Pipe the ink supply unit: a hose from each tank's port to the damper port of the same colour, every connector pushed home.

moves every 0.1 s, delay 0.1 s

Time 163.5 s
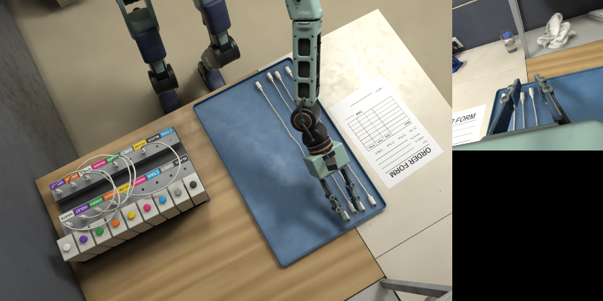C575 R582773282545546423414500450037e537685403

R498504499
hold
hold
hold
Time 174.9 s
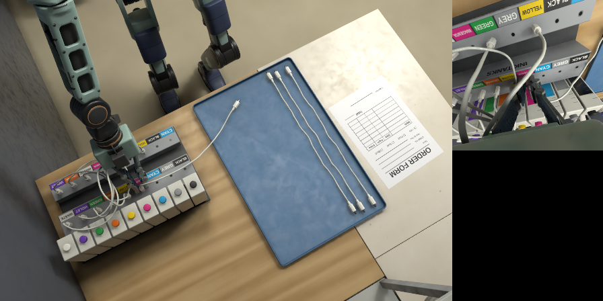C575 R444765299521589460589499545012e428633381

hold
R500495501499500500510
R500495501499500500508
hold
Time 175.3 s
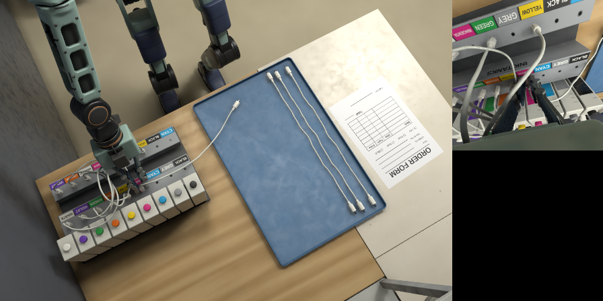C575 R444764299521589459589499545017e428632381

hold
hold
hold
hold
R498491503
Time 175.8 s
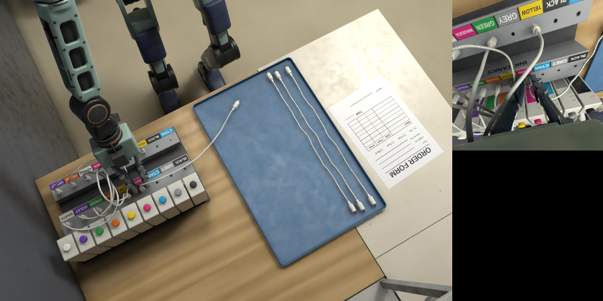C575 R444764300521589459589499545021e428632382

R496479507501500500500
R495464514502501499500
R495455518504503498500
R496452522509506496500
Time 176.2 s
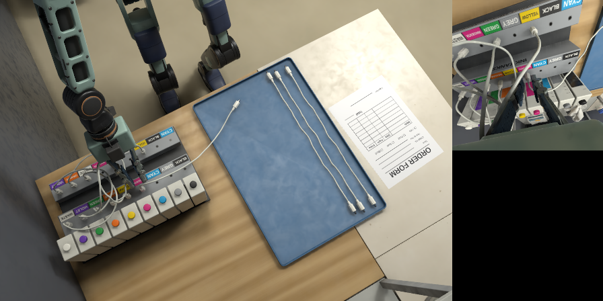C575 R442755303521589460590498544021e429624387

R500455524513508494500
R505462525515509493500
R509470527516509494500
R515480528516509495500
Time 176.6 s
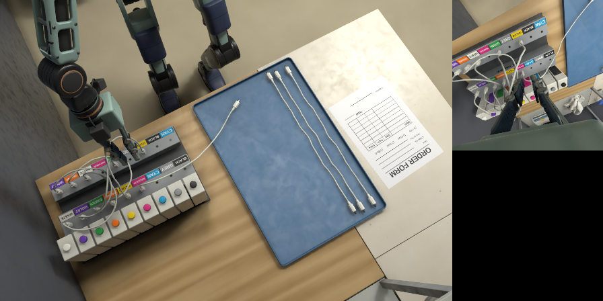C575 R442735313525593472593485533021e439611396

R521488529517509495500
R525495530518509496500
R527501530517509497500
R530505531517509497500
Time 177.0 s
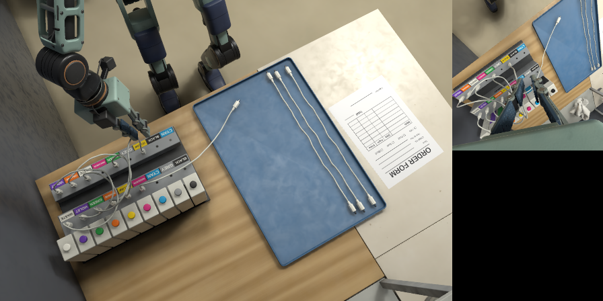C575 R450729326529595492595472514021e447607398

R532508532518509497500
R533511530518509498500
R534513528517509499500
R534515526517509499500
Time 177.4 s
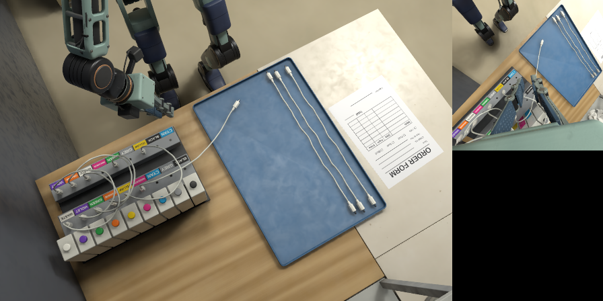C575 R466732340533593514594468490021e454609394

R534517524517508499516
R534521521517508500500
R535523519517508501500
R536526516517509502500
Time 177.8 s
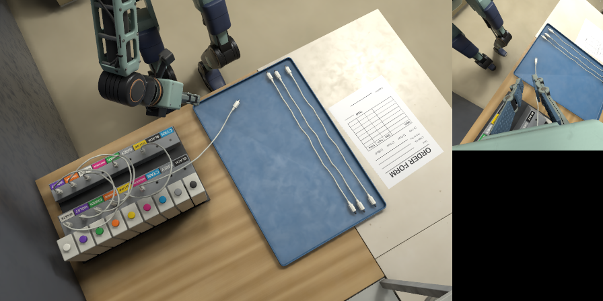C575 R481741350536587533592473470036e460616386

R534528513517508503500
R534530512517508503500
R535531510517508503500
R533533509515508503500
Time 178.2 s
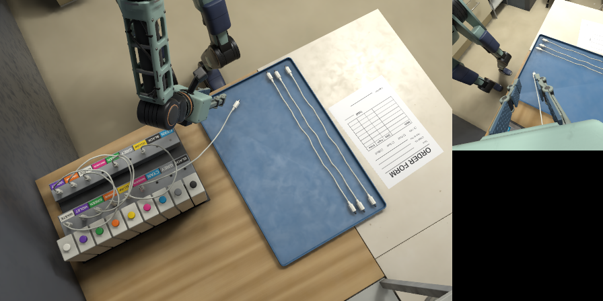C575 R496753356537578551588488454037e469632374

R529535508513507503500
R519536506509504502500
R510535503504502500500
R503528501
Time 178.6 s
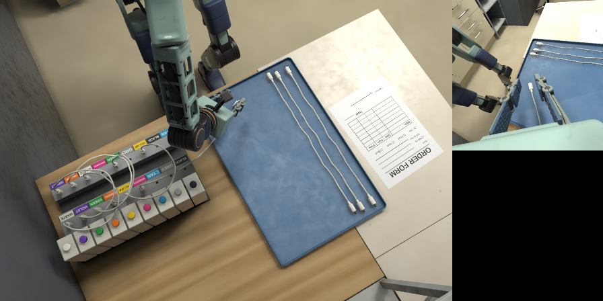C575 R507766359539570561584500446037e473646368

R501518500499501500500
R500509500
hold
hold
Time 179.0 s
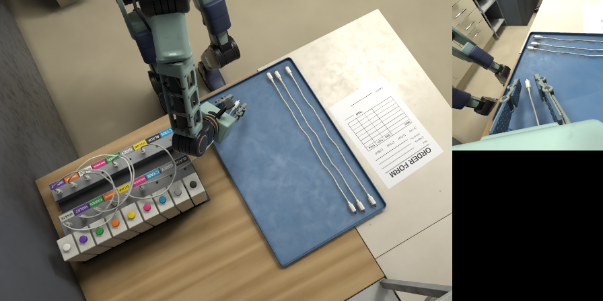C575 R508775359539569561584500445037e473654366

hold
hold
hold
hold
R499505501500500500484
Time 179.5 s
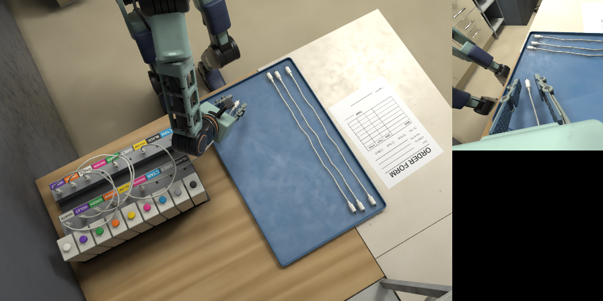C575 R507775359540569560584500445037e473653366

R498509503499500501500
R498511502
R499510501
R499510501
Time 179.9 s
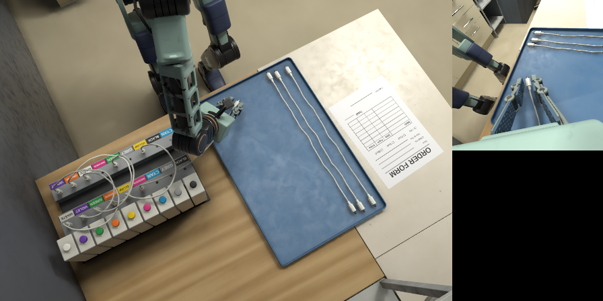C575 R507779360539570560584500445021e474656365

R500509500
R500508500
R500506500
R500503500
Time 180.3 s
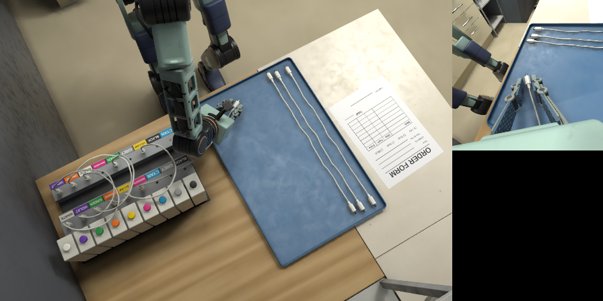C575 R507783360539570560584500445021e474658364

hold
R500501500499500500479
hold
R500501499500500500500
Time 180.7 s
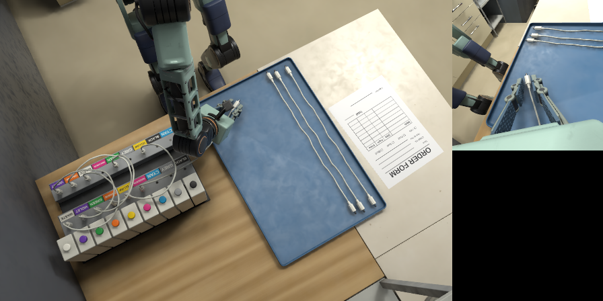C575 R507783360539570560584500445019e474659364

R501501499
hold
hold
hold
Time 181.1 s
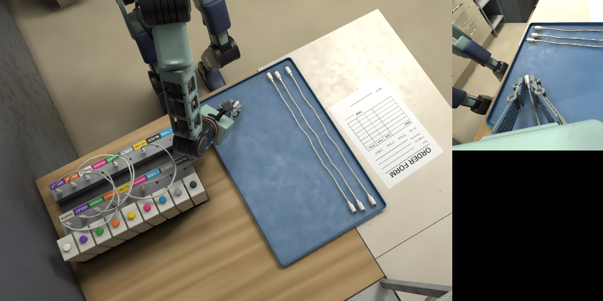C575 R507783360539570560584500445013e474659364

hold
R500492500
R499481500499500500500
R490472499495497500500
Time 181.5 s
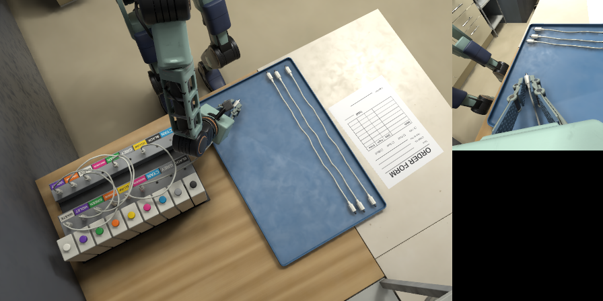C575 R507779360539571559584500445012e473655365

R479468497491494501500
R470469496487492501500
R467472496485491501500
R466474496485490501500
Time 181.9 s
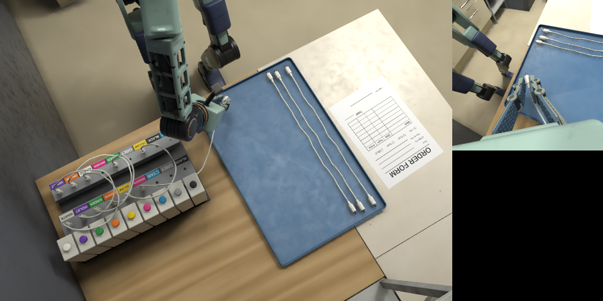C575 R495766359532581548589491455012e470635373

R465474495485490502500
R465474495485491502500
R466475495485491502500
R466475495484491501500
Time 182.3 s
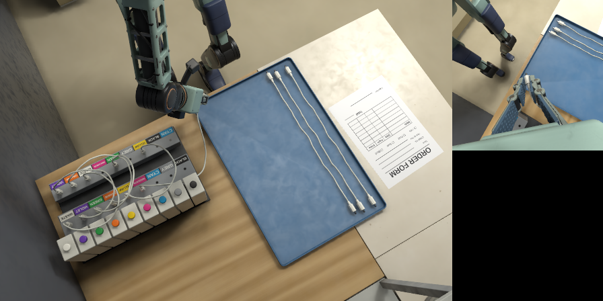C575 R482756357526591534594485469012e466622381

R465475494484490501500
R465478494484490502500
R465481493484491502500
R465485492484492501500
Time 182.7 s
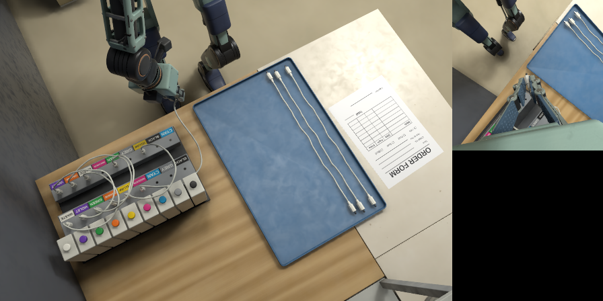C575 R464745354520597511598481489012e458606398

R465489491484491501500
R464493490484491501500
R465497489484492501500
R464501488484492501500
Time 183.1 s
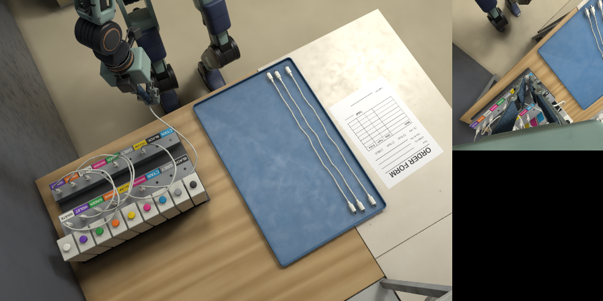C575 R451742351519598492598482505012e451602405

R464505487484492501500
R465510487484492500500
R465514486484493500500
R465517486484493500500
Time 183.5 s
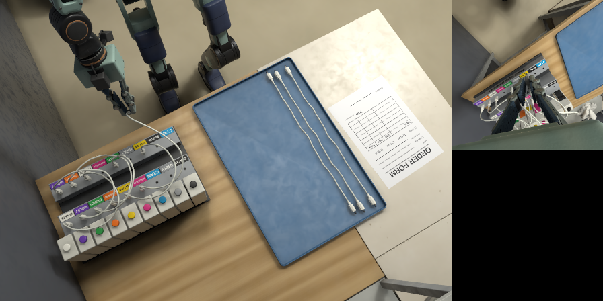C575 R434746344520593469597486522012e426605411

R465520485484493500500
R465521484484493499500
R463523482483492499500
R463524481482492500500
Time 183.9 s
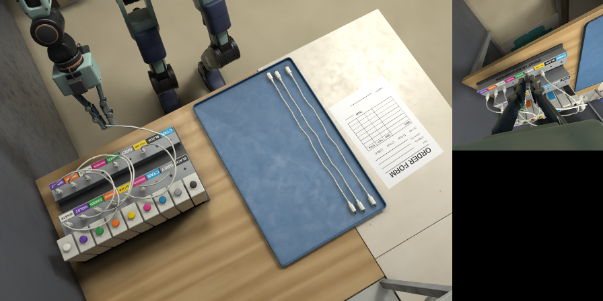C575 R420754339524585453594492534012e402619419

R464524479482493500500
R476521475485494500500
R493516468490496500500
R507511465495498500500
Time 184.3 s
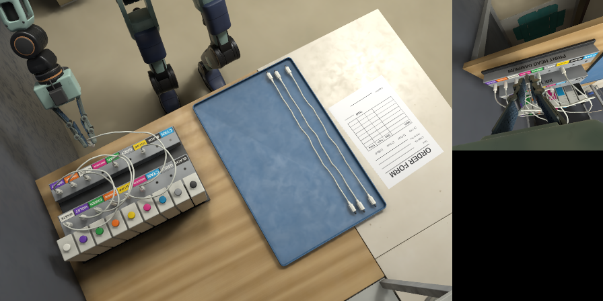C575 R408763328530572437590500544012e379647433

R515507466
R516504473
R512503481
R506501490
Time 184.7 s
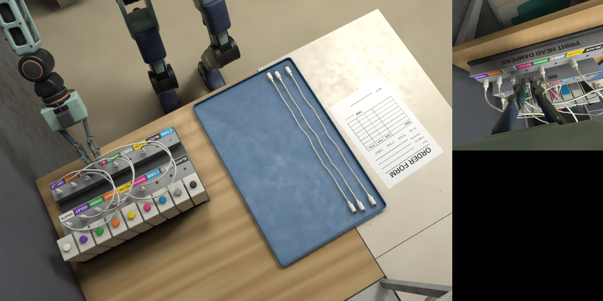C575 R413766315531570436589502545012e379655423

R503500496
hold
hold
hold
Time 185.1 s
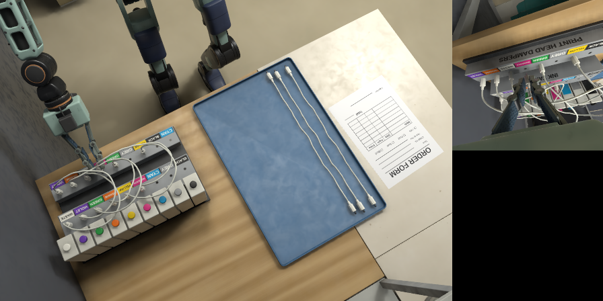C575 R414766313531570436589502545012e380656420

hold
hold
hold
R500505500501500500500
R499510500
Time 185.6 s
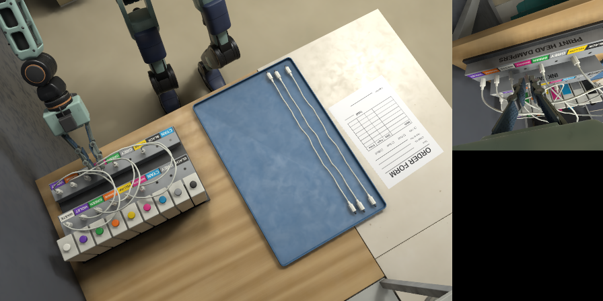C575 R414766313531570436589502545012e380656419

R500510499
R500508500
R501508501
R500510502
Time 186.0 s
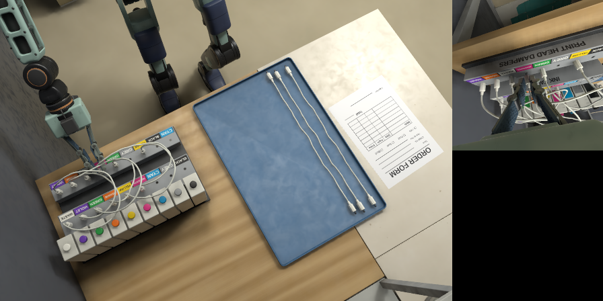C575 R414770313531570436589501545012e379659419

R500515502
R500519502502500500500
R500523502
R501526502
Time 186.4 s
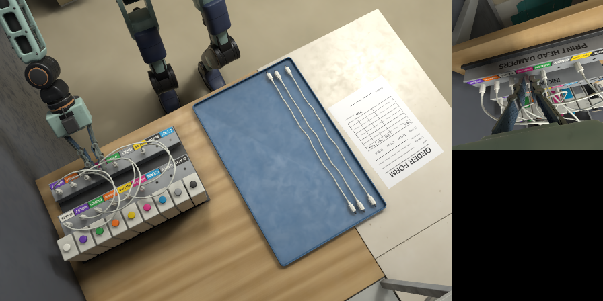C575 R414771313532568434589502545012e378664421

R501523502
R501521503
R501516502
R501509501
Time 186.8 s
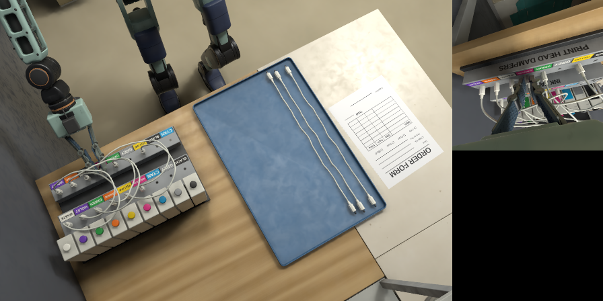C575 R414772313532567434589502545012e377665422

R500504500
R500500499
R500499499
hold
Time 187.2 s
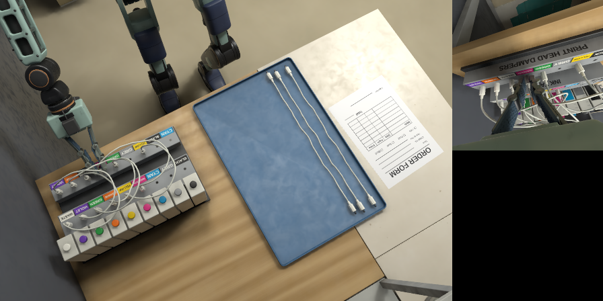C575 R414772313531570436589501545012e379661419

hold
R500499499500500500510
R500499499500500500508
hold
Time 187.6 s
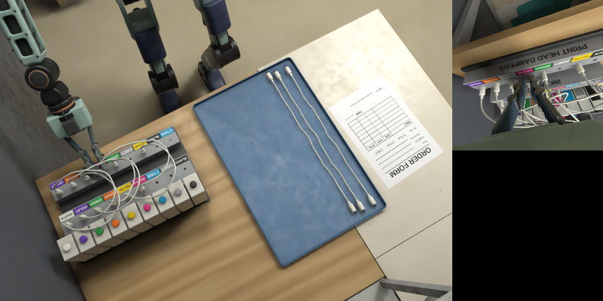C575 R414772313531571437589501545014e379660418

hold
hold
hold
R498492506
R495482512
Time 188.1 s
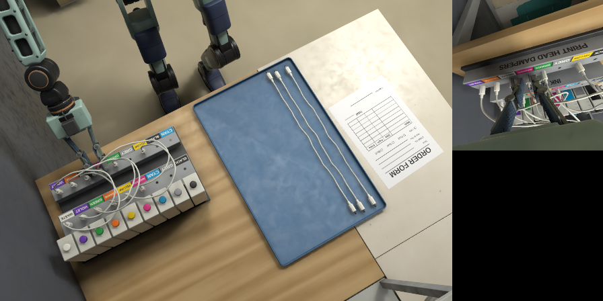C575 R414771313531571437589501545021e379660418

R493469520499498501500e500470522
R495461527497496502500e501464531
R501459531495491503500e501468537
R509461531494487504500e502474537
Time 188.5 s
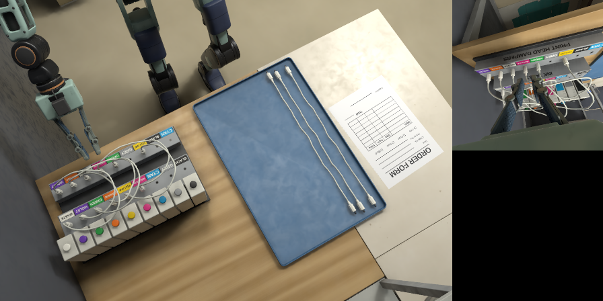C575 R412754325533569436586506551021e380645432

R518468527495484506500e507472524
R526475524498483507500e514468509
R532482520502483507500
R534486518504483507500
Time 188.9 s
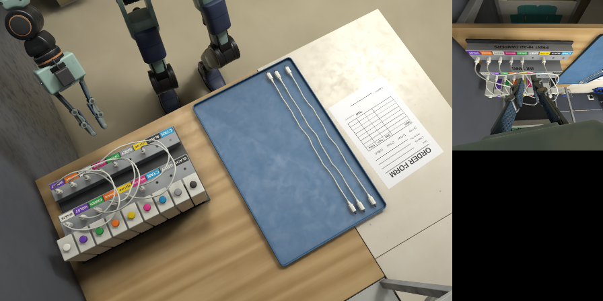C575 R422743336541571442571516569021e385631438

R536488516505483507500
R536491515506483507500
R536492513507484508500
R537493513508484508500
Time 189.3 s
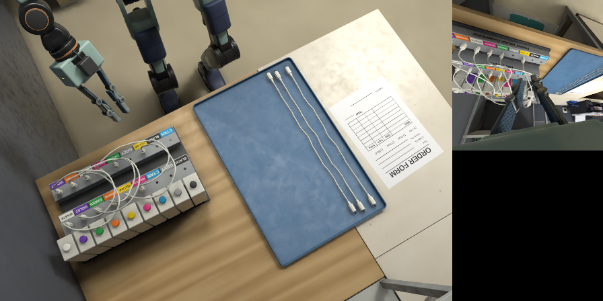C575 R436738342545579457552516584021e395620431

R538494513508484508500
R537494512507485507500
R539494511506484507500
R541495511505483508500
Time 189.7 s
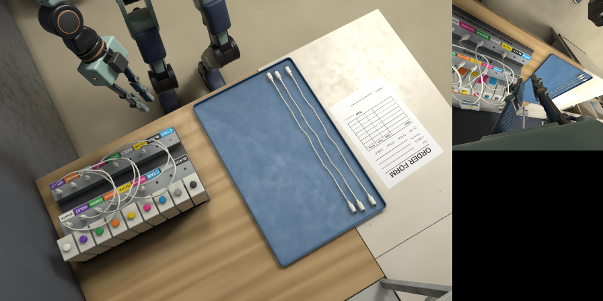C575 R454735348542588479526511596021e416607419

R544495510503483507500
R546495509502483507500
R547496507500483506500
R549497506497483505500
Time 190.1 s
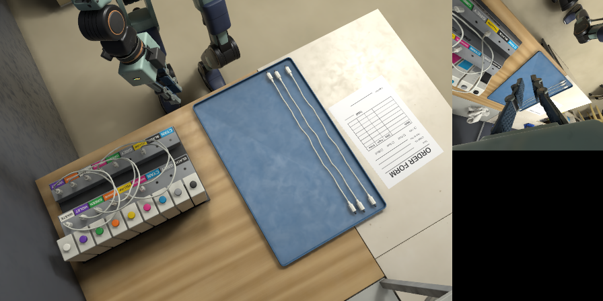C575 R474733351536593492499509600021e431602413

R549498504495483504500
R549498503493483503500
R548499500491483501500
R546500499490484500500
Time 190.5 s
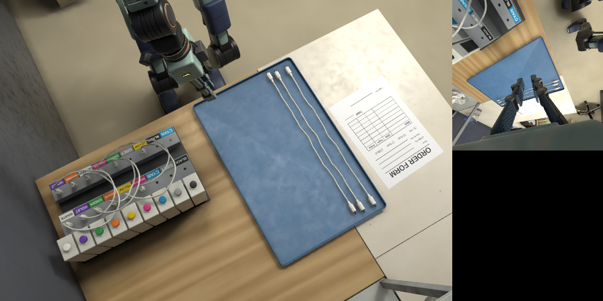C575 R493733353533594492476517596021e440601409

R545501498489485499500
R545501497488486498500
R543501496488486498500
R543501496488486498500
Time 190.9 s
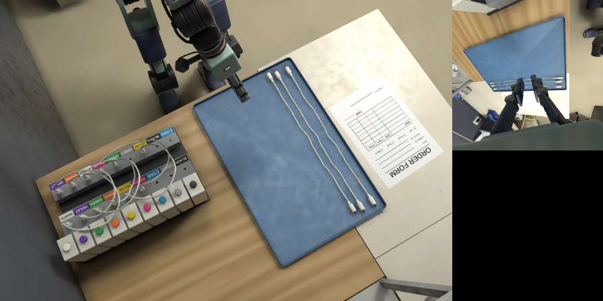C575 R515733351537591483453534581021e450602404

R544501495488486498500
R542502494488486499500
R540503492487487500500
R538504491487487501500
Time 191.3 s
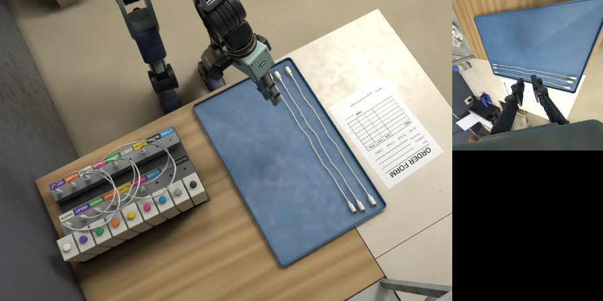C575 R533734348542587475438548562021e462604400

R536505488487487502500
R534507485486488502515
R532508483486489503500
R530508481486489505500
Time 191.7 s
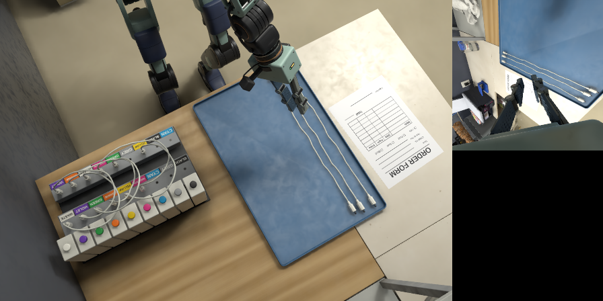C575 R548737342545583466426556538032e479607398

R528509479485489506500
R525511477485490506500e544515505
R523512476485492506500
R521513474485492507500
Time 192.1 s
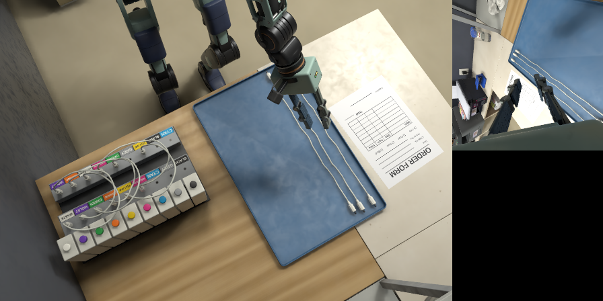C575 R559742333544579457418554516036e494612399

R520513472485492508500
R517514471485493508500
R516515471484493508500
R517514471484493508500
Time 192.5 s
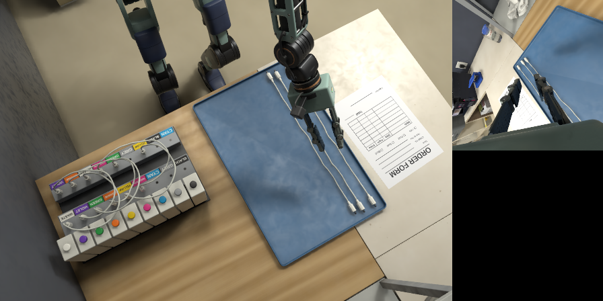C575 R568748319541572444411544491036e517626403

R517514471484494508500
R516515470484494508500e534541509
R516515470484493508500e530544507
R515515470485493507500e528547508
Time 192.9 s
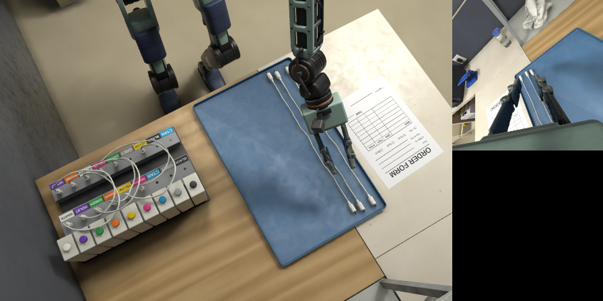C575 R575754308539564434408530475036e528638406

R516516470484493508500e525551508
R516516470484494508500
R515519471485494507500
R514524473486494507500
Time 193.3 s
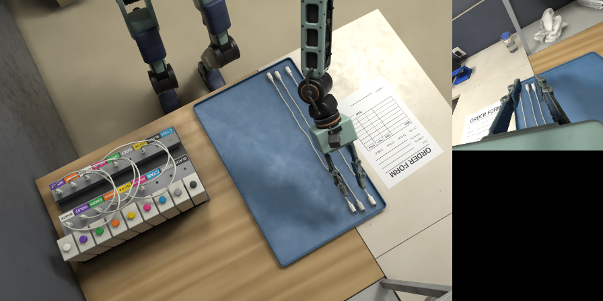C575 R584761293541551424410509458036e540666409

R509530482490496505500
R503533491495498502500
R498528496498500500500
R496520498499501500500
